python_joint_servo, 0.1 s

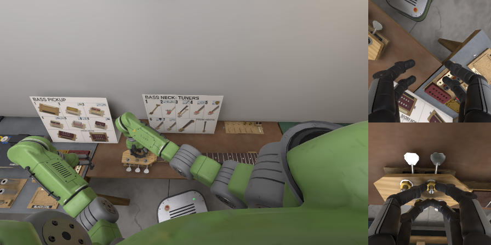R joints -40 15 39 42 144 128 -82, 420 145 63, -19 5 -98, -21 -98 -1, 13, tips 17 -11 146, 18 17 144, -18 6 145, -18 -4 145. L joints 35 -26 73 64 123 145 20, 385 412 134, 0 -1 -100, -39 92 0, 55, tips 19 36 147, 18 -36 147, -18 -36 147, -18 35 147. Torso joints 843. Base. Head -16 57. Camera 99 -16 796, 52 -15 -84, -28 -96 0
right.servo_j([-0.703, 0.264, 0.672, 0.731, 2.512, 2.232, -1.430])
right.gripper.move(0.013)
right.move_thumb(0.017, -0.011, 0.146)
right.move_index(0.018, 0.017, 0.144)
right.move_middle(-0.018, 0.006, 0.145)
right.move_ring(-0.018, -0.004, 0.145)
left.servo_j([0.611, -0.457, 1.282, 1.114, 2.140, 2.526, 0.357])
left.gripper.move(0.055)
left.move_thumb(0.019, 0.036, 0.147)
left.move_index(0.018, -0.036, 0.147)
left.move_middle(-0.018, -0.036, 0.147)
left.move_ring(-0.018, 0.035, 0.147)
torso.move(0.843)
base.move(0.000, 0.000, 0.000)
head.move(-0.279, 0.995)

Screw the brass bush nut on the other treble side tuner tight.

right.servo_j([-0.694, 0.262, 0.654, 0.743, 2.529, 2.224, -1.362])
right.gripper.move(0.000)
right.move_thumb(0.018, 0.015, 0.131)
right.move_index(0.018, -0.014, 0.128)
right.move_middle(-0.018, -0.027, 0.122)
right.move_ring(-0.018, 0.031, 0.121)
left.servo_j([0.610, -0.456, 1.283, 1.113, 2.138, 2.528, 0.357])
left.move_index(0.018, -0.035, 0.146)
